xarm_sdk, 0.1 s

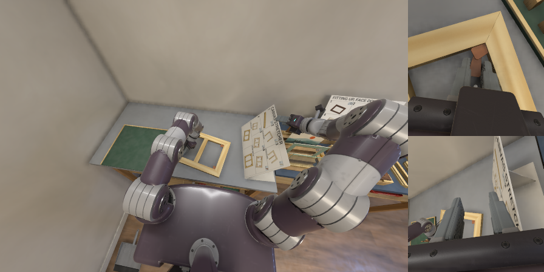R 525 -317 347, 69 39 -62, 4 -87 -50, 40. L 430 222 20, -45 41 -79, 67 75 0, 19. Base. Camera 14 9 882, 55 9 -83, 15 -99 0
right.set_servo_cartesian([525.0, -316.6, 347.2, -141.0, -37.5, -23.6])
right.set_gripper_position(360)
left.set_servo_cartesian([430.2, 222.2, 19.6, 179.6, -37.6, 138.5])
left.set_gripper_position(173)
base.move(0.0, 0.0, 0.0)

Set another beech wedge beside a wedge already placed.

right.set_servo_cartesian([524.8, -316.6, 347.3, -141.1, -37.5, -23.5])
left.set_servo_cartesian([427.6, 222.4, 19.7, 179.7, -37.7, 138.4])
left.set_gripper_position(1)
